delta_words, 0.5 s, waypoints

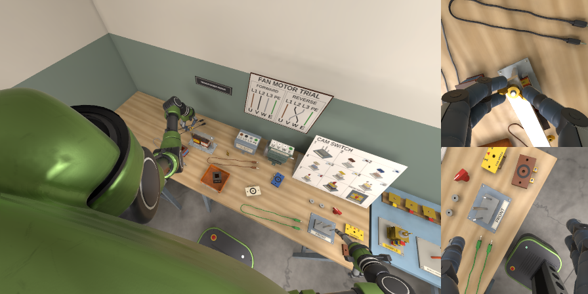R 501 786 -3, 23 97 12, 12 10 -99, 126, tips 0 -75 146, 12 74 147, -12 74 147. L -197 830 678, -5 100 4, 83 2 55, 20, tips 0 19 146, 12 -18 147, -12 -18 147. Camera 983, 0 85 53, 100 0 0

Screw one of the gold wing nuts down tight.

R right 0 tipaway 0i500500500m500500500 L right 2 tipaway 6 cw 23 tipleft 6t500501499i500500500m500500500
